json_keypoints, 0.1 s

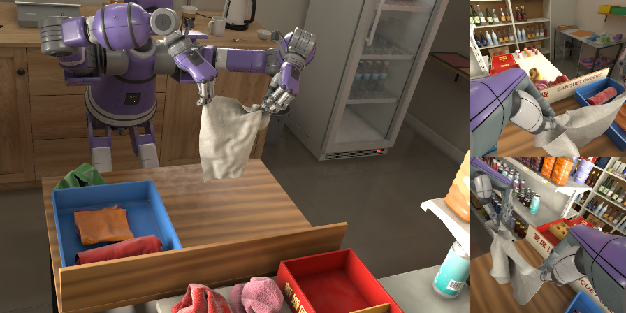R 541 71 373, -6 24 -97, 89 46 6, 0, tips 14 43 125, 22 51 126, 3 49 125, -13 47 122. L 561 246 353, -6 -53 -85, -99 17 -3, 0, tips 13 -36 125, 18 -50 125, 4 -48 125, -12 -47 122. Base. Camera 1634 -404 927, -75 41 -52, 39 91 16
{"right": {"points": [549.1, 42.8, 489.4, 532.6, 66.9, 372.6, 550.3, 76.1, 373.7], "thumb": [14.2, 43.4, 124.8], "index": [21.7, 51.3, 126.0], "middle": [3.1, 49.2, 125.2], "ring": [-12.7, 46.9, 121.8]}, "left": {"points": [568.1, 309.0, 454.2, 550.9, 247.2, 352.2, 570.7, 243.9, 352.9], "thumb": [13.4, -36.4, 125.1], "index": [18.4, -49.9, 125.3], "middle": [3.8, -48.1, 125.5], "ring": [-12.4, -46.9, 121.7]}, "base": [0.0, 0.0, 0.000]}

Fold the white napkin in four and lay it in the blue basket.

{"right": {"points": [540.5, 54.3, 504.4, 527.4, 67.0, 385.4, 544.3, 77.5, 386.3], "thumb": [16.9, 62.1, 117.4], "index": [19.9, 38.8, 121.0], "middle": [3.9, 44.6, 123.0], "ring": [-12.7, 47.1, 121.8]}, "left": {"points": [563.9, 309.9, 437.6, 543.2, 239.5, 342.2, 562.9, 235.9, 342.7], "thumb": [17.0, -57.6, 117.4], "index": [19.2, -37.1, 120.5], "middle": [4.5, -42.5, 122.5]}, "base": [0.0, 0.1, 0.000]}
